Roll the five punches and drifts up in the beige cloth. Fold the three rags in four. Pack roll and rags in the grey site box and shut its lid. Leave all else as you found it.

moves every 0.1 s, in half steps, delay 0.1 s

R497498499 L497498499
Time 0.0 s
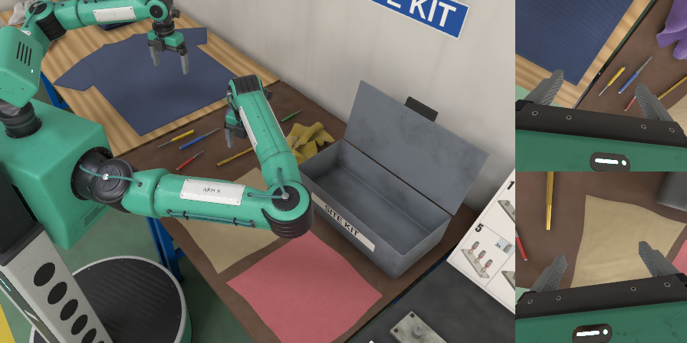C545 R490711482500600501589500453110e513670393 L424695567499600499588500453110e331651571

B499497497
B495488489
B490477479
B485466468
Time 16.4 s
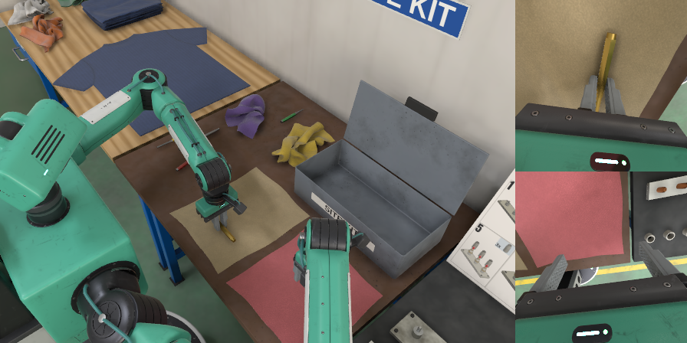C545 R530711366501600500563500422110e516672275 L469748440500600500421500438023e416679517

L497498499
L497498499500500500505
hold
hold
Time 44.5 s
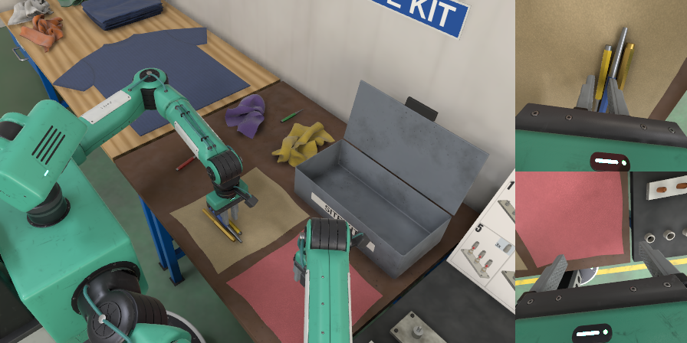C545 R530711366501600500563500422110e516672275 L476744443499600500421499438020e418678515

L491466506500494500500
L491476510500494500500
L490486513500490500500e488484507
L486494514500488500500e488492507
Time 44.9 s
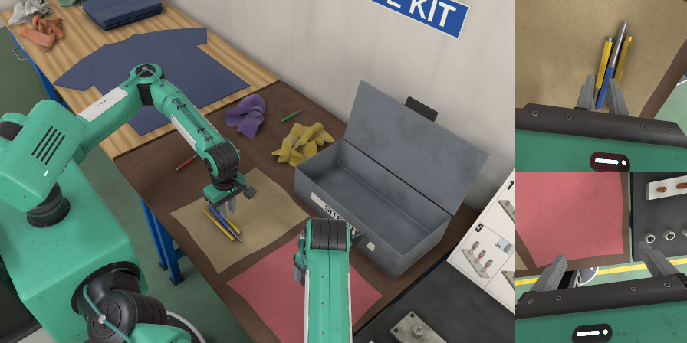C545 R530711366501600500563500422110e516672275 L474738445499600500424499435020e416675517

L486498518500486500500e483500511
L484500524500482500500
L481498527500478500500
L477498528502476499503
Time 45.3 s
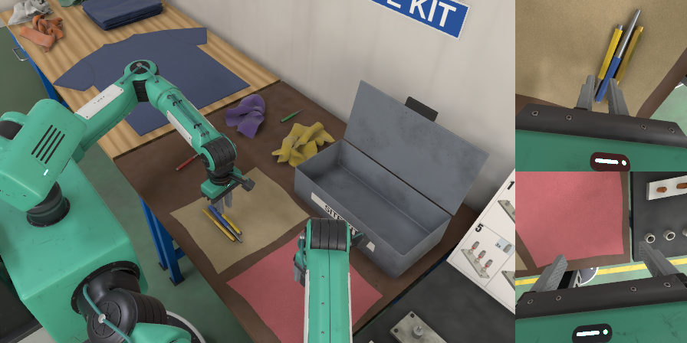C545 R530711366500600500563500422110e516671274 L471738449499600500433499425020e412674519

L476498533502474499500
L475500536500472500500
L473500536500470500500
L472498539500470500500
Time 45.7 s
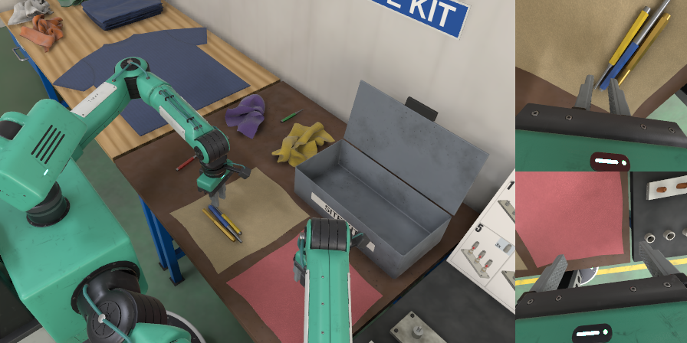C545 R530711366501600500563500422110e516671274 L467738457499600500451500413023e404674523

L471498541499468498500
L469498542499466498503e451496517
L469498542500464500500
L471498546500464500503
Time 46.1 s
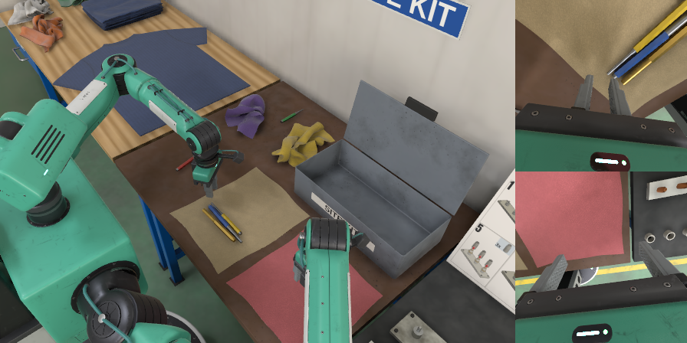C545 R530711366501600500563500422110e516672274 L461738466500600500474500403026e393674528

L471500546500464500500
L468500545500464500500
L468498545500462500500
L469498547500462500503
